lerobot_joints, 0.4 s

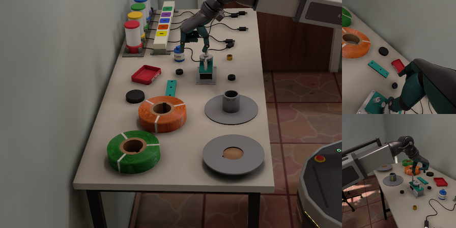R joints -2 105 118 -4 -69 7, 737 32 123, -1 0 -100, 100 -8 -1, 37, tips 15 9 122, 16 86 123, 6 36 87, -8 31 79, -18 32 70. Torso joints 489. Base. Camera 756 1606 954, 4 -82 -57, -100 0 -6
{"j1.pos": -2.5, "j2.pos": 104.9, "j3.pos": 117.6, "j4.pos": -4.4, "j5.pos": -68.6, "j6.pos": 7.3, "grip.pos": 40, "thumb_x.pos": 15.1, "thumb_y.pos": 9.0, "thumb_z.pos": 122.1, "index_x.pos": 15.6, "index_y.pos": 85.6, "index_z.pos": 122.8, "middle_x.pos": 6.1, "middle_y.pos": 36.4, "middle_z.pos": 86.5, "ring_x.pos": -8.5, "ring_y.pos": 31.2, "ring_z.pos": 78.7, "little_x.pos": -17.6, "little_y.pos": 32.2, "little_z.pos": 70.0, "t1.pos": 489.3, "forward.pos": 0.0, "left.pos": 0.0, "turn_left.pos": 0.0}

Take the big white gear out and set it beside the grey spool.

{"j1.pos": 0.3, "j2.pos": 104.3, "j3.pos": 72.3, "j4.pos": -2.6, "j5.pos": -67.5, "j6.pos": 4.5, "grip.pos": 39, "thumb_x.pos": 15.2, "thumb_y.pos": 8.7, "thumb_z.pos": 122.2, "index_x.pos": 15.5, "index_y.pos": 85.9, "index_z.pos": 123.2, "middle_x.pos": 5.8, "middle_y.pos": 36.2, "middle_z.pos": 85.8, "ring_x.pos": -8.5, "ring_y.pos": 31.0, "ring_z.pos": 78.2, "little_x.pos": -17.4, "little_y.pos": 32.5, "little_z.pos": 70.7, "t1.pos": 489.3, "forward.pos": 0.1, "left.pos": 0.0, "turn_left.pos": 0.0}
